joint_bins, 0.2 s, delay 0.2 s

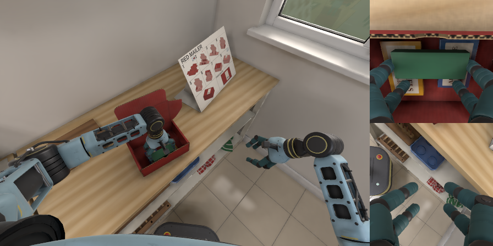R joints -7 29 3 117 57 -86 10, 418 -220 127, 24 50 -83, 96 0 28, 36, tips 19 -26 131, 19 26 131, -19 27 131, -19 -27 131. L joints 39 34 -65 91 49 -84 -1, 443 150 34, 0 0 -100, -62 78 0, 95, tips 19 54 130, 19 -57 130, -19 -42 132, -19 41 132. Torso joints 798. Base. Head 6 54. Camera 126 7 688, 58 6 -81, 10 -99 0

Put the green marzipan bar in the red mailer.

108 131 146 145 135 126 129 83 128 128 128 128 128 128 128 128 128 128 128 128 128 128 128 128 128 128 128 223 128 133 127 128 121 127 128 127 128 128 129 128 128 128 128 128 128 128
